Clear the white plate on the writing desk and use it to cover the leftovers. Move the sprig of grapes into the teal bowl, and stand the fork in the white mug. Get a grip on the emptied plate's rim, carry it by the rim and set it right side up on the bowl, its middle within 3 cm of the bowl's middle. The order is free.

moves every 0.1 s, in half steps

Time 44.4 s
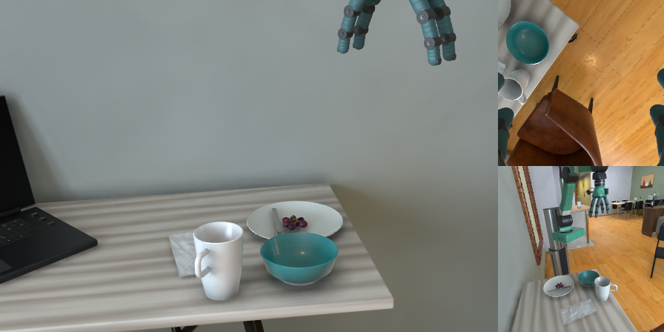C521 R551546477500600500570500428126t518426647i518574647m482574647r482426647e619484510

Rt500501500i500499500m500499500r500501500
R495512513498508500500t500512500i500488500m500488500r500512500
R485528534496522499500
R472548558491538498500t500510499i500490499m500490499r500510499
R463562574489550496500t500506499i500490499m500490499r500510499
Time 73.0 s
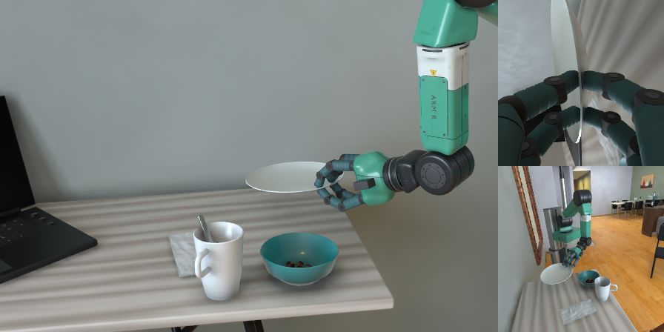C521 R536621538434535566525594475000t518493646i518506644m482507644r482493646e580523498

R499500496502500502500t500530479r500541467
R500500473503500503500
R500502445
R500502418
R501504403502500502500
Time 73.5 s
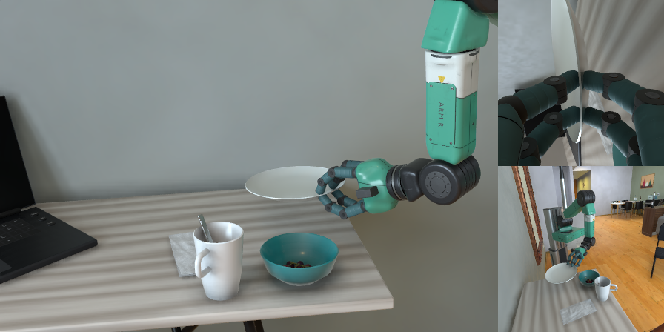C521 R536621529433534566524594476000t518493646i518506644m482507644r482493646e583524490

R501504395503500503500m500466478r500541466
R500504393
R499504396502500502500
R499506398502500502500
R501506403
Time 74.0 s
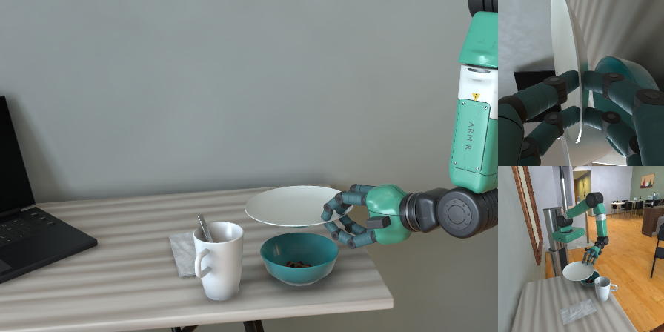C521 R536622502433532567523595477000t518493646i518506644m482507644r482493646e592529473

R501510416
R500520447t500531478i500466477m500466479r500541465
R500530473
R498534492502500502500
R500532498
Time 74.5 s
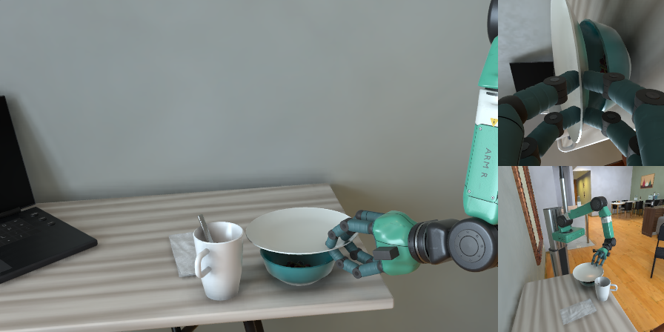C521 R536627490433532567523595478000t518494646i518506644m482507644r482493646e595536465

R500526500
R500520502500498502500
R500510500
hold
hold
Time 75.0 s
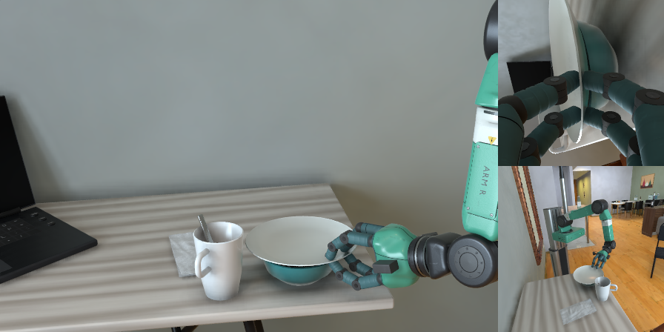C521 R536632490433531567522595478000t519494646i518507644m482507644r482494646e594541464

Rt501531478i500466478m500467480r500542464
hold
R500500500500500500500t500517491i500481491m500482492r500524485
Rt499500500i500499500m500499500r500500501
Rt500498500i500502500m500502500r500498500
Rt500497499i500504500m500504500r500497499
Rt500492499i500508500m500508500r500492498
Rt500492500i500510501m500510501r500491500
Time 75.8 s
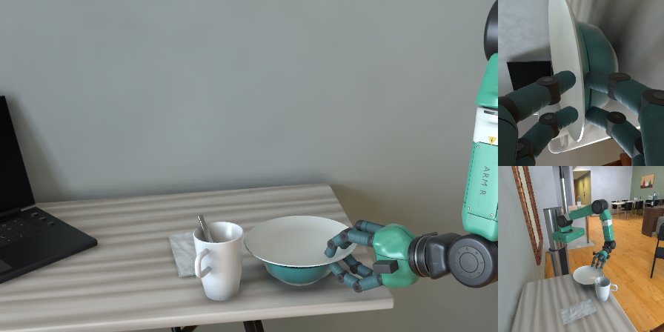C521 R536632490432531567522595478011t518486646i518513645m482513644r482487646e594541464

Ri500507502m500507502r500494501
Ri500502502m500502502
Rm500499501
Ri500499500
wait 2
R517494484t500489500i500511500m500511500r500489500
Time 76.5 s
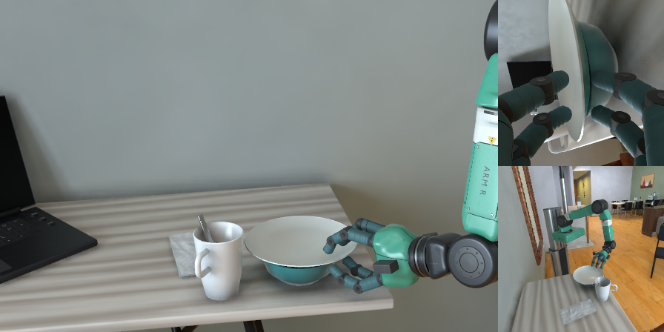C521 R536632490433531567522595478019t518482646i518517647m482517646r482483647e594541464

R534486468500500498500
R542466460492500492500t500492500
R537448465484500485500
R525436476479502480500
R517440484479502480500
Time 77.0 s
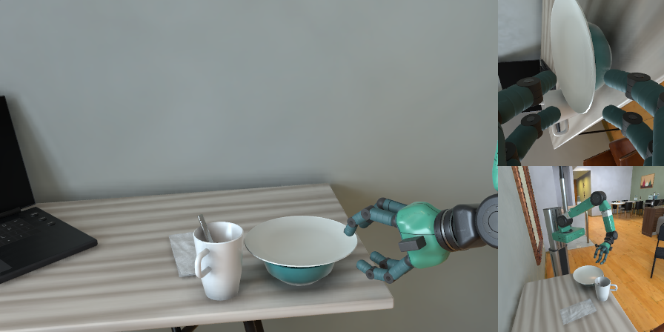C521 R544622481437545563532589468040t518472647i518528647m482528646r482472647e603527464

R506462492487500487500
R502484498494500493500
hold
hold
hold
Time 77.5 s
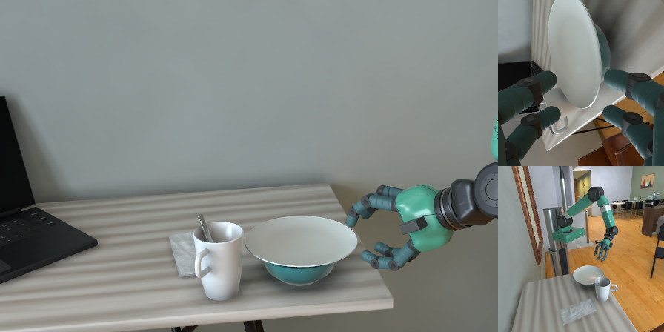C521 R545619481439551561536586464040t518472647i518528647m482528646r482472647e605519468

hold
hold
hold
hold
hold
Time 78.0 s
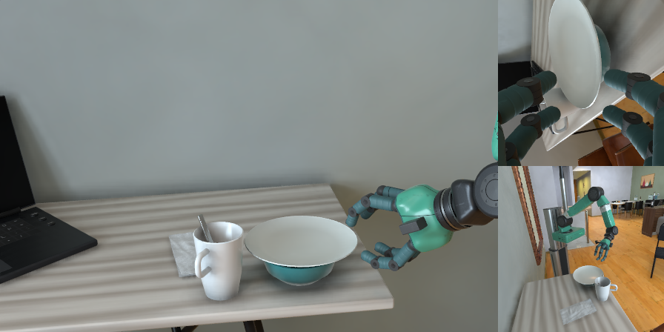C521 R545619481439551561536586464040t518472647i518528647m482528646r482472647e605519468

done
